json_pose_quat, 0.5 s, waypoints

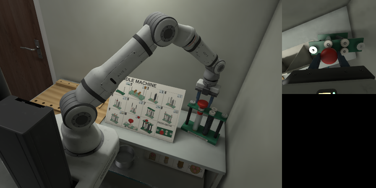R 504 -441 221, 0 -1 -100, -25 -97 1, 54. Base. Camera -367 -355 814, 78 24 -57, 33 -94 6
{"arm": {"position": [0.504, -0.441, 0.221], "rotation": [0.004, 0.992, -0.125, 0.002], "gripper": 0.054}, "base": [0.000, 0.000, 0.000]}

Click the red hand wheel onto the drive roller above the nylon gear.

{"arm": {"position": [0.503, -0.441, 0.220], "rotation": [0.000, 0.992, -0.125, -0.001], "gripper": 0.044}}
